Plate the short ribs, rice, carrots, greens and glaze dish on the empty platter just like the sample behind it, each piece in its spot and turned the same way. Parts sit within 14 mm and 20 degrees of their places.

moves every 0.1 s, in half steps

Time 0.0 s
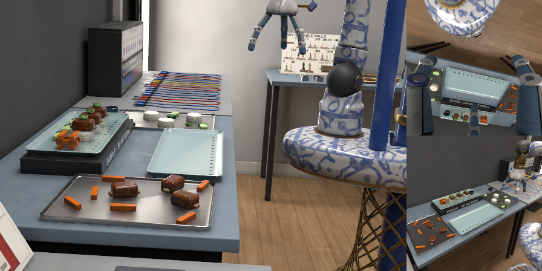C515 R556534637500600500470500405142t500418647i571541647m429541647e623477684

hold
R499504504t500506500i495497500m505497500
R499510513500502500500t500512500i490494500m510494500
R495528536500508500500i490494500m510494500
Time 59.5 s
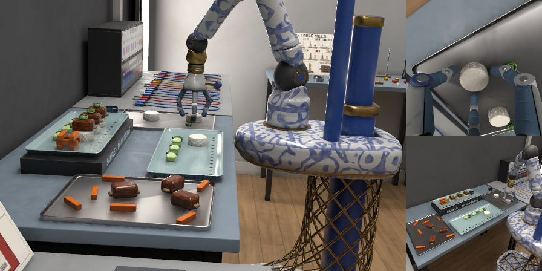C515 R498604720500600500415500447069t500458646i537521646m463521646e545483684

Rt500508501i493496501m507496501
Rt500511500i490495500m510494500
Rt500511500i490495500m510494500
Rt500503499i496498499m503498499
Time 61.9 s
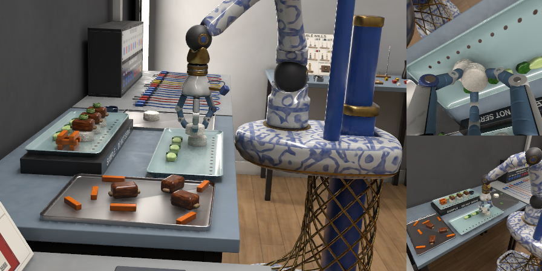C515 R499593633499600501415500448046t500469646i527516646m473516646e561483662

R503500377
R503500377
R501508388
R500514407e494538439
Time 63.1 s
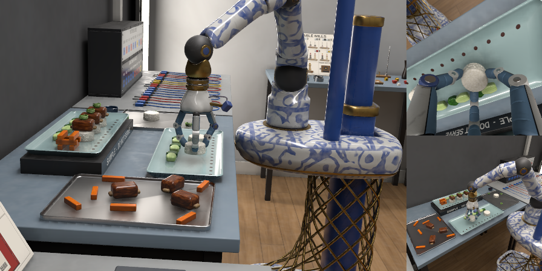C515 R500598602499600501415500448046t500469646i527515646m474516646e559495642

R497520503
R498520501m504496498
R500516500
R500510500
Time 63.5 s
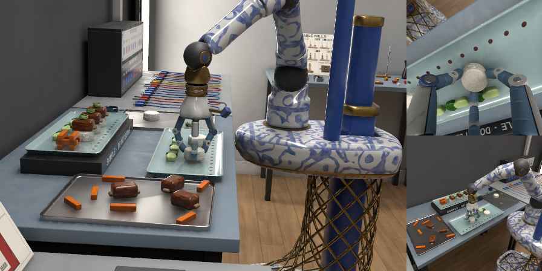C515 R499602602499600501415500448046t500469646i527515646m473515646e558496641

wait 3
R500500500t500502499i498498499m502499499
Rt500499500i500500501m501500500
Ri501501500m499500500
Rt500499500i501501500m498501500
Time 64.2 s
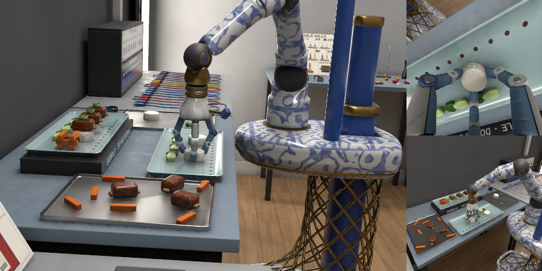C515 R499603602499600501415500448048t500468646i528516646m473515646e558496641

Rt500498500i502501499
Rt500497500i503501500m497502500
Rt500491500i508504500m492505500
Rt500491500i507504501m492505501
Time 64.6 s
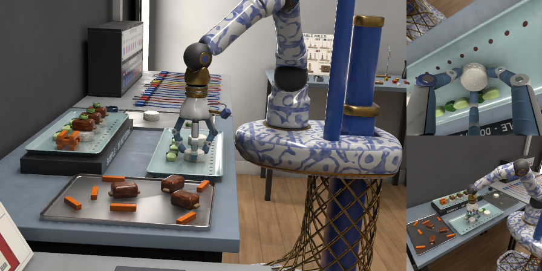C515 R499603602499600501415500448055t500464647i531517646m469517646e558496641

hold
Ri503502500
hold
Ri501501500m499501500
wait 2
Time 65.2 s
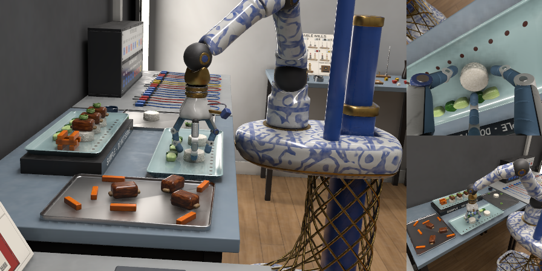C515 R499603602499600501415500448069t500457646i537521647m463521647e558496641

R500494500
R500486500
R499468504
R498448509
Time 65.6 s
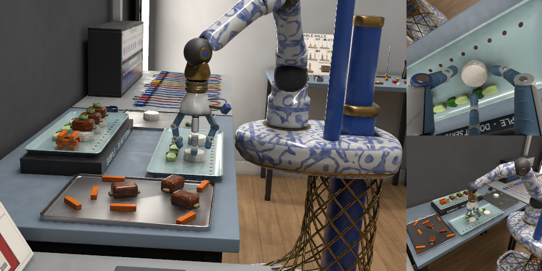C515 R499598603499600501415500448070t500457646i537521647m463521647e558495642

R491442527
R481456555
R472476582499502498500
R464490600499504498500
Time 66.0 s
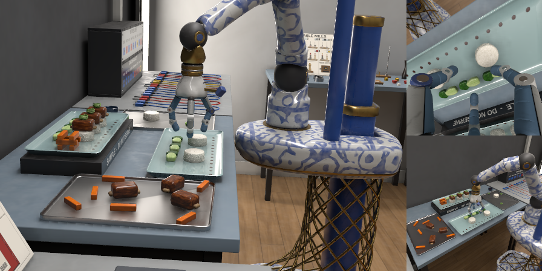C515 R495590616500600500414500448070t500457646i537521647m463521647e558489651

R461498612500504500500e488482540
R460500614502504499500e487486537
R460500616502504499500e483488536
R460500616500504500500e480490534
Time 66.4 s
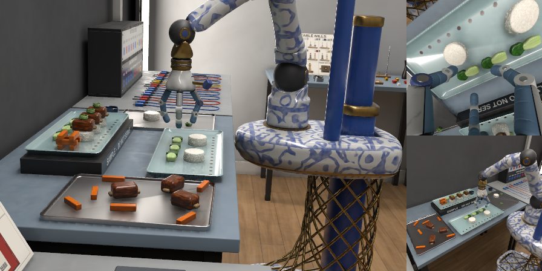C515 R487590640500600500413500451070t500457646i537521647m463521647e555486659

R460500616500504500500
R458500615502504499500
R458500615502504501500
R460500614501504502500
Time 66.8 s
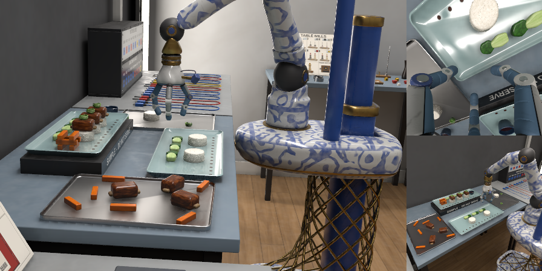C515 R479590664500600500412500453070t500457646i537521647m463521647e550485666

R460500616500504500500
R458500615500504500500
R460500614502504501500
R460498616502504501500e453518519
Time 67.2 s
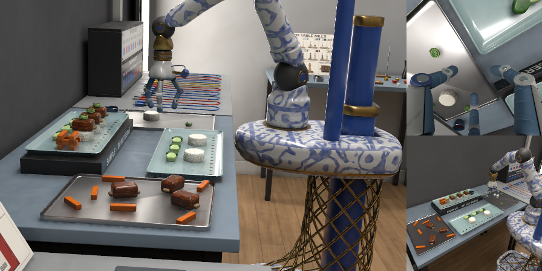C515 R471590689500600500410500456070t500457646i537521647m463521647e541487672

R460498614501504502500
R457500613501504502500
R462500607
R467500594502504499500
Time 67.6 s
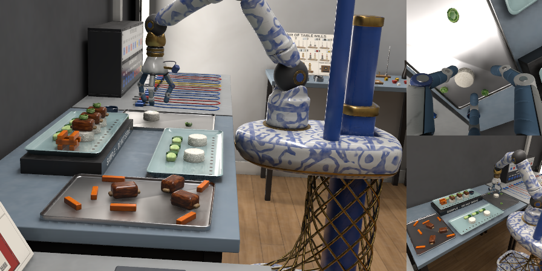C515 R463590713500600499409500458070t500457646i537521647m463521647e530491678

R475500571
R486500541
R494498518
R499500504501500502500
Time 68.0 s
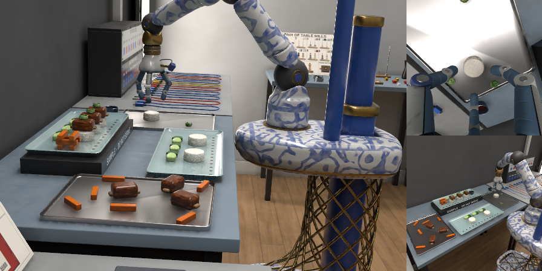C515 R460590720501600500409501459070t500457646i537521647m463521647e525495683

hold
hold
hold
R502512499
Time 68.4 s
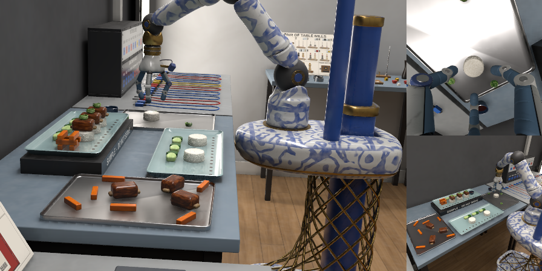C515 R460590720500600500409500459070t500457646i537521647m463521647e525494683

R502528499
R502538499500502500500
R502538499e485514491
R502538499
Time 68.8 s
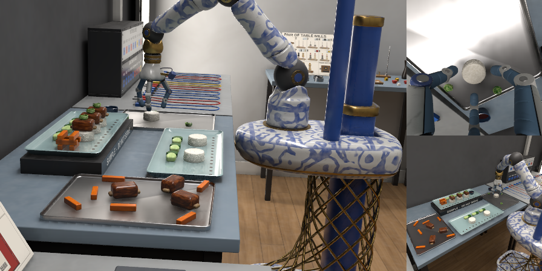C515 R461598720500600500408500460070t500457646i537521647m463521647e523496682

R500536500
R499526502
R501518502
hold
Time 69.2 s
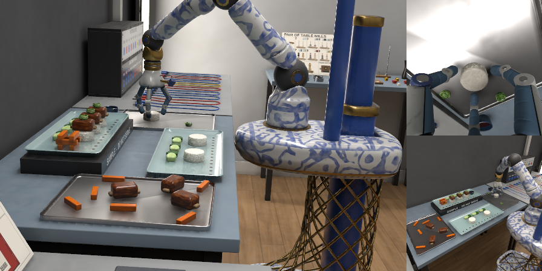C515 R461603720500600500409500460070t500457646i537521647m463521647e520499682

hold
R500500500
hold
Rt500503500i498499500m503499500
Rt500508500i493496500m507496500
Rt500512500i490494500m510494500
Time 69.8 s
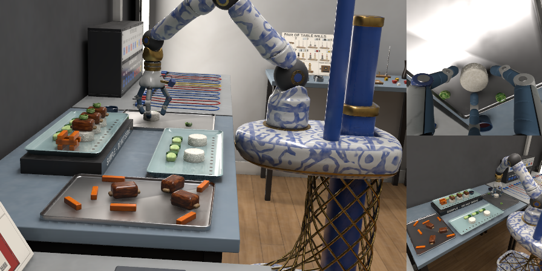C515 R461604720500600500409500460065t500460647i536520647m465520647e520499682

Rt500511500i490494500m510494500
Rt500503499i495497499m505497499
Rt500504499i494496498m507496498
R500498500t500504498
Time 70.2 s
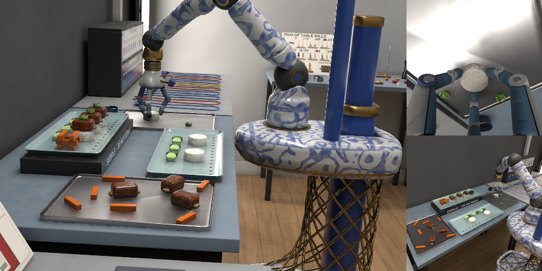C515 R461604720500600500409500460048t500468646i528516646m472516646e520499682

R500490500t500507499i493496498m507496498
R501480498
R505462488i493497498
R512448474500504500500
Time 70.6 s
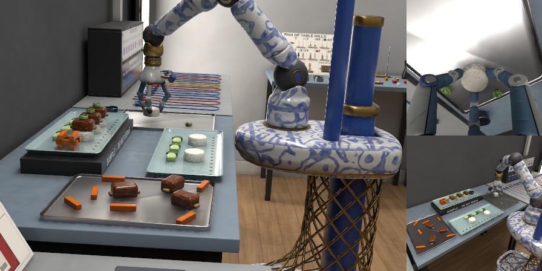C515 R461598719500600500408500460047t500469647i528516646m473516646e522497682

R525456446500508500500
R535474420502510499500
R542490402501512498500
R546498393499512498500e557476458
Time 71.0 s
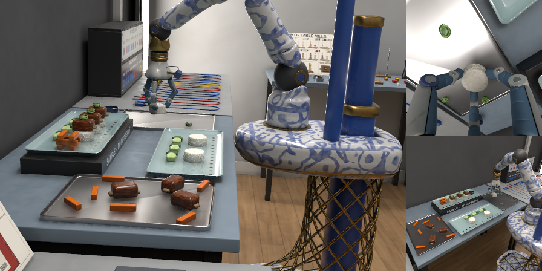C515 R468593701500600501405500467046t500469647i527516646m473516646e533490675

R548502390498512499500e556480460
R548502390499514498500
R549500388499514498500
R548500390499514498500
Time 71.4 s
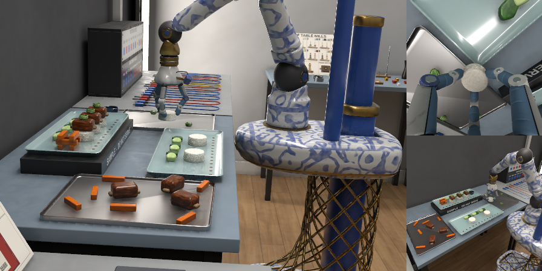C515 R478593677500600501403500477046t500470647i527516646m473516646e545486668

R548500390499514498500
R546500391499514498500e543496474
R548500390498514499500e540498471
R548500392498514499500
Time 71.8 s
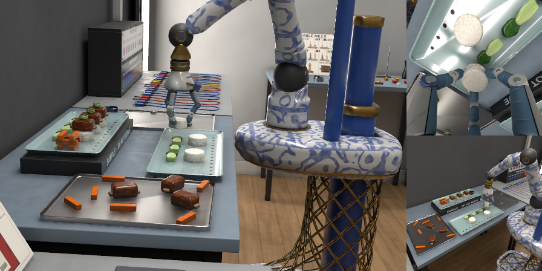C515 R488593654500600501401500487046t500470647i527516646m473516646e554485662

R548500390500512500500
R546500391500512500500
R545500395499514498500i495496499
R542500402498512499500
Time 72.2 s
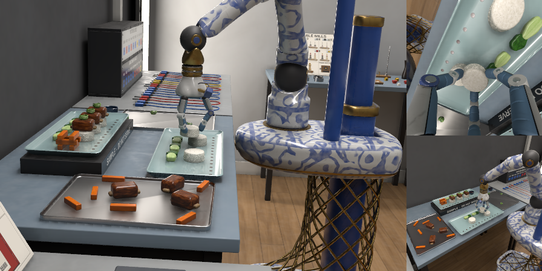C515 R497594631500600501400500497045t500470647i527515646m473516646e561486656

R532508425498508501500e520514468
R522514449498506501500
R510518475
R502516491
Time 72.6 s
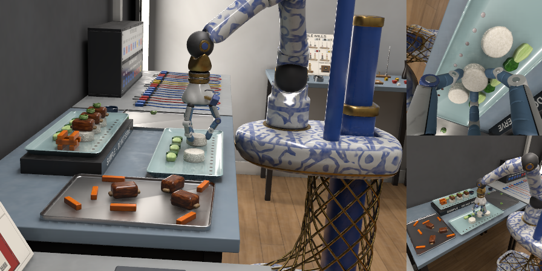C515 R501597622500600500400500500045t500470647i527515646m473515646e564489650

R500510500
hold
hold
hold
R499506502
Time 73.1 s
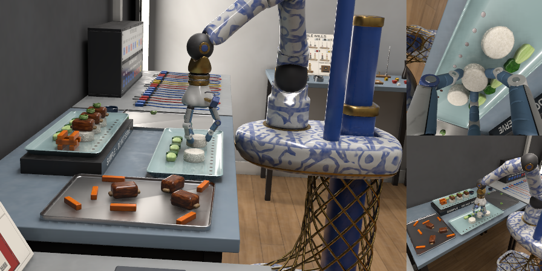C515 R501598622500600500400500500045t500470646i527515646m473515646e563489649

R497512503
R498516501
R500516500
R500514500
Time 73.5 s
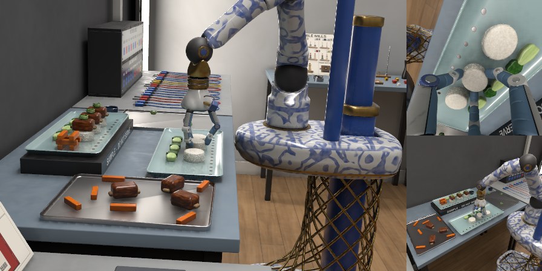C515 R501601622500600500400500500045t500470646i527515646m473515646e562490648

R500510500
hold
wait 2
Rt500502499i497498499m503498499
Rt500499500i500500501m500500501
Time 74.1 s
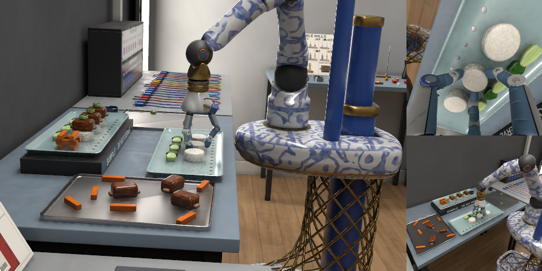C515 R500602622500600500400500500045t500470646i527515646m473515646e562491647

Ri501501500m499501500
Rt500499500i502501500m498501500
Rt500498500i502501499m498501499
Rt500497500i502501500m497501500
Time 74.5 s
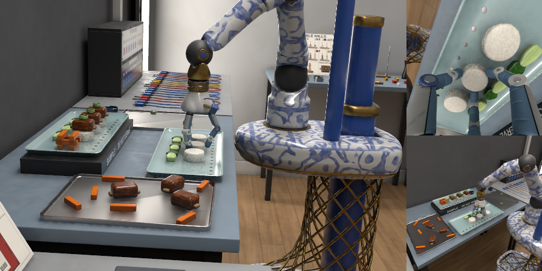C515 R501602622500600500400500500049t500468647i529516647m471516647e562491647

Rt500491500i507504500m493504500
Rt500491500i507504500m493504500
Ri506504500
hold
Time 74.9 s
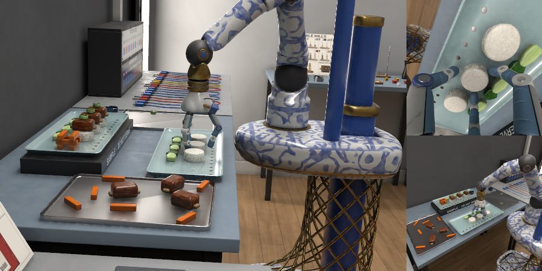C515 R501602622500600500400500500065t500459647i535520647m465520646e562491647

hold
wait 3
R500494500
R501484502
R499472502
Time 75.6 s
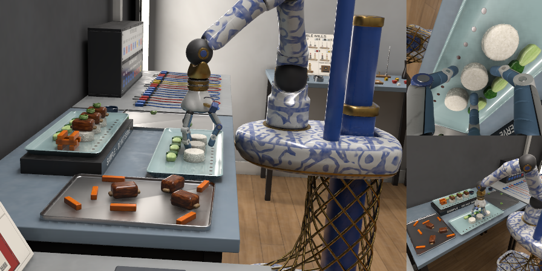C515 R501601622500600500400500500067t500458647i536521647m464521646e562490648

R497460505
R488464518502496499500
R473480540502492499500
R453496566500486500500
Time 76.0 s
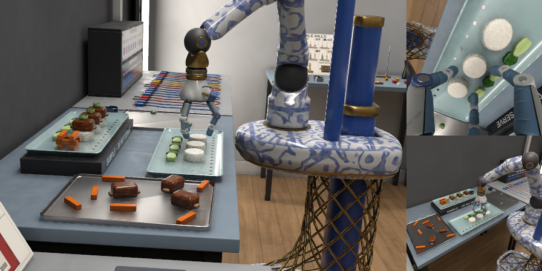C515 R498594626500600501400500497067t500458647i536521647m464521646e562488652

R439500589500480500500
R429498601501478502500e458500519
R428500604502478501500
R428500604502478501500
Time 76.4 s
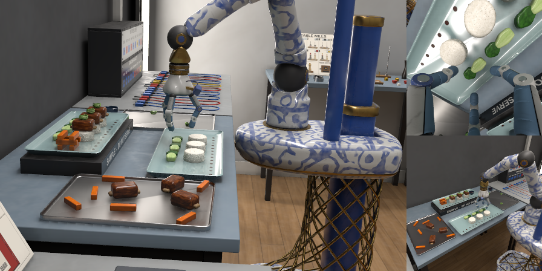C515 R484594646500600501402500482067t500458647i536521647m464521646e553488657

R429500606502476501500
R431500605501476504500
R427498606501476504500
R427498606503478503500
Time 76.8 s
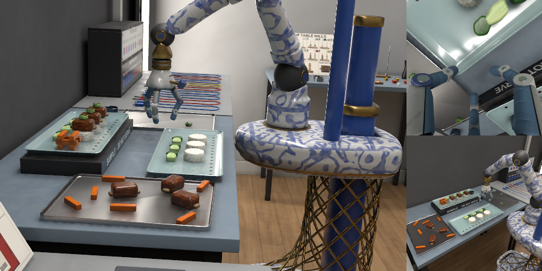C515 R470594669499600501406499465067t500458647i536521647m464521646e541490663

R427498608503478503500e437526527
R429498606502476501500
R429498606503476503500
R427500606501476504500
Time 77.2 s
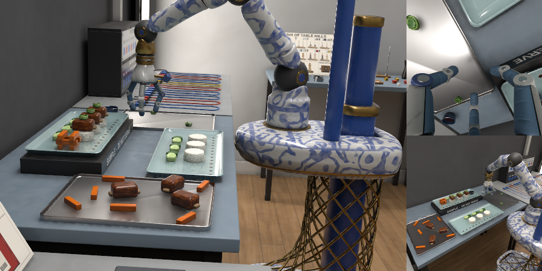C515 R455594692498600503413500450067t500458647i536521647m464521646e527496670

R427498606501478504500
R427498606501478504500
R429498606501476504500
R429500606501476504500
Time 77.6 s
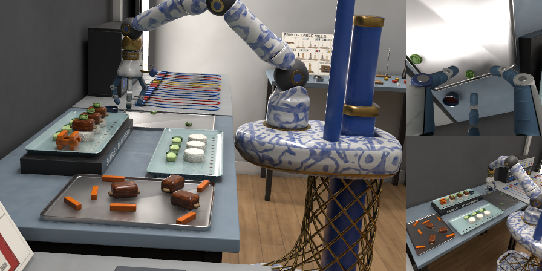C515 R440594714497600502423499436067t500458647i536521647m464521646e514505684

R427500606501478504500e442568571
R431498599501478504500
R439498589503480503500
R455500566501486504500
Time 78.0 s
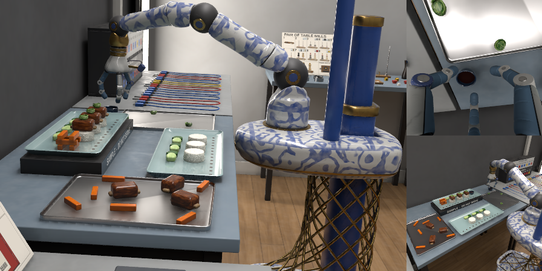C515 R426594735496600502434499425068t500458647i536521647m464521646e503521700

R471502539501492504500
R486502516501496502500
hold
hold
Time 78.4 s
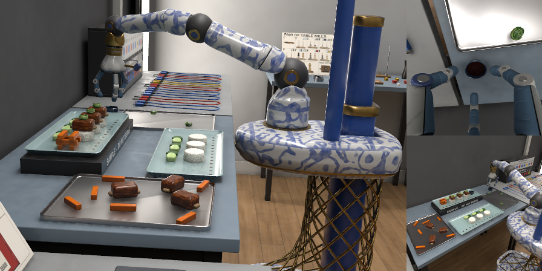C515 R422595741495600502437498422068t500458647i536521647m464521646e500527706

hold
hold
hold
R499512498
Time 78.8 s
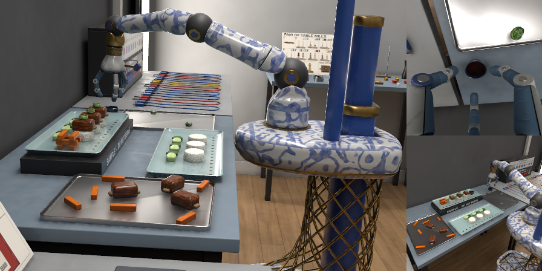C515 R422595741494600502437498422068t500458647i536521647m464521646e500527706

R499526496
R497534497
R497536497
R499536498
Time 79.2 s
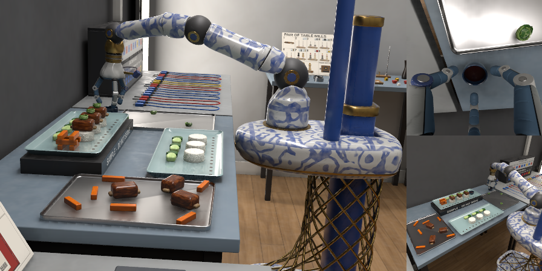C515 R422602740495600502437498422068t500458647i536521647m464521646e500529706

R499534498
R500524500
R500516500
R500508500
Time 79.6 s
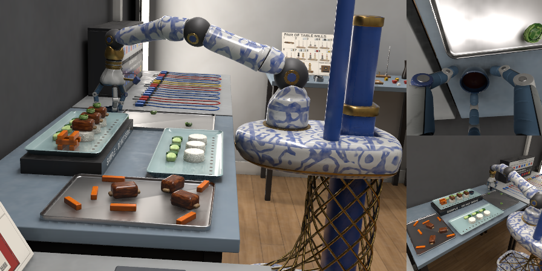C515 R422607740494600502437498422068t500458647i536521647m464521646e499530705

hold
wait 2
Rt500506500i495497500m505498500
Rt500511500i490495500m510495500
Rt500512500i490494500m510494500
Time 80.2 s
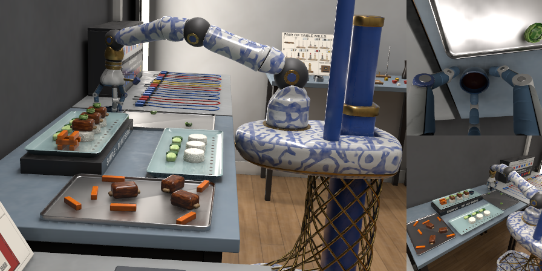C515 R422607740494600502437498422059t500463647i533519647m467519646e499531705

Rt500502500i498499500m502499500
Rt500505498i494496498m506496498
Rt500508497i489494496m510494496
Rt500511497i486492496m513492496
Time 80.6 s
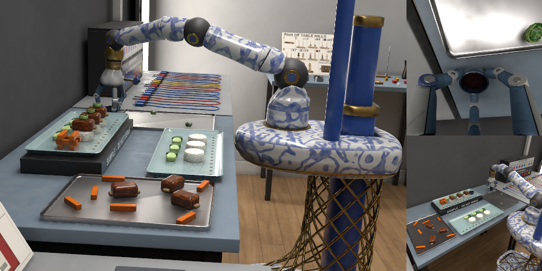C515 R422607740494600502437498422046t500469646i527515646m473515646e499531705

Ri488493496
R500492500
R502482499
R505470497m511494496
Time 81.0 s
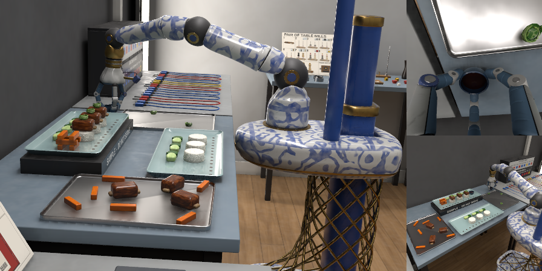C515 R422605740494600502437498422045t500469646i526515646m474515646e499530705

R510458491
R524462475500506500500
R545478457500512500500
R559492441500516500500e539424430
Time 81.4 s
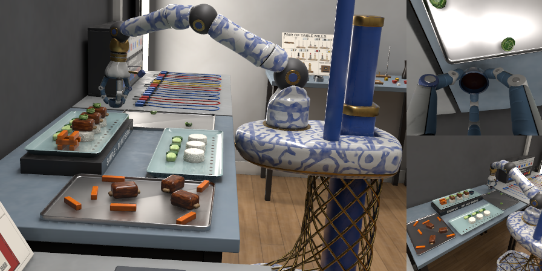C515 R428599734494600502433498426045t500469646i526515646m474515646e503519699

R570498430500518500500e547426426
R574500427499518498500e553432432
R578500426499518498500e555440440
R576500426499520498500
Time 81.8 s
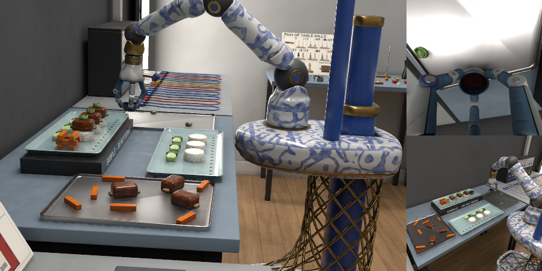C515 R444599718493600503424497435044t500469646i526515646m474515646e514505685

R575500424499520498500
R576500426499520498500
R576502426499520496500
R574500427499520496500
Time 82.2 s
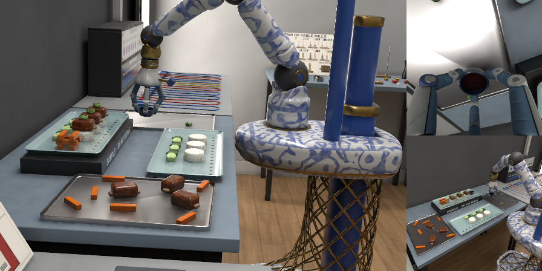C515 R459599702494600504415497447044t500469646i526515646m474515646e527495675

R574500427499518498500
R576500426499518498500e564470469
R574500429499520498500
R574500427499520498500
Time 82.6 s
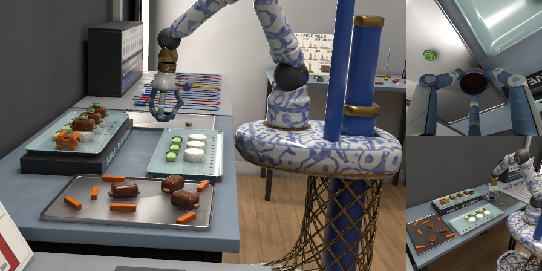C515 R475599687494600505409497460044t500469646i526515646m474515646e540488669

R574500427499518498500
R576500426499518496500
R576500426499520496500i490492496m510493496
R569500432499518498500e552486493
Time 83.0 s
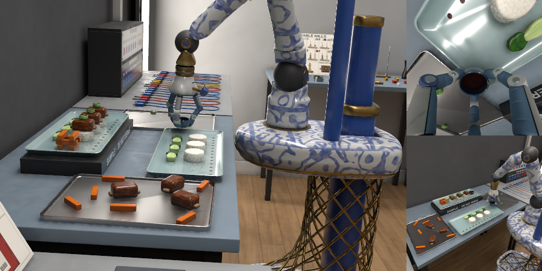C515 R490599671496600505404497473044t500469646i526515646m474515646e553483668

R563500440499516498500e546490494
R546502455499512498500
R528502474499508498500
R511502489
